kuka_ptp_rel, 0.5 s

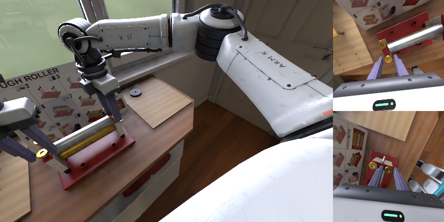R joints 104 11 -100 72 -75 88 -52, 517 -31 1020, 0 0 -100, -93 -37 0, 40. L joints 120 36 -119 99 113 -77 53, 469 183 1019, 0 0 -100, -1 -100 0, 40. Torso joints 391. Head -30 45. Camera 141 -41 1362, 61 -35 -71, -50 -87 0

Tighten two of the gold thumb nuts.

R: PTP_REL {A1 0.02, A2 0.00, A3 -0.04, A4 -0.01, A5 0.03, A6 -0.04, A7 0.74}
R: GRIP(0.0)
L: PTP_REL {A1 -0.12, A2 0.05, A3 0.17, A4 0.00, A5 -0.11, A6 -0.11, A7 -0.94}
L: GRIP(0.0)
